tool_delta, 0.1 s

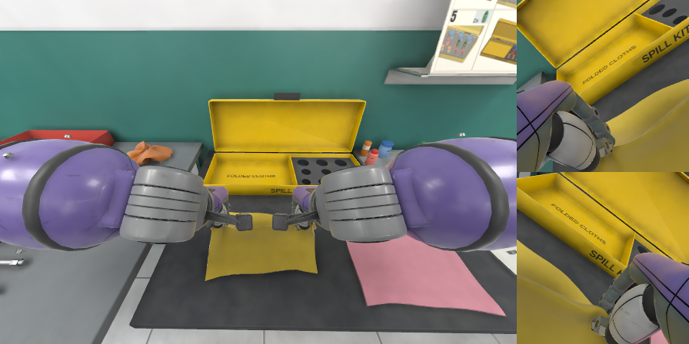R 92 333 233, 0 100 2, -1 -2 100, 1, tips 18 44 121, 19 61 126, 5 59 125, -12 54 122. L -83 333 232, 0 100 2, 0 2 -100, 0, tips 19 -51 120, 22 -58 126, 5 -52 124, -12 -49 122. Base. Head 0 38. Camera 412, 0 62 79, 100 0 0

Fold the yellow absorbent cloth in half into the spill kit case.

R500504485500500500499t504533479i501473488m500488494r500500500 L499496485t503472481i496527486m500509495r500500500 B500500500
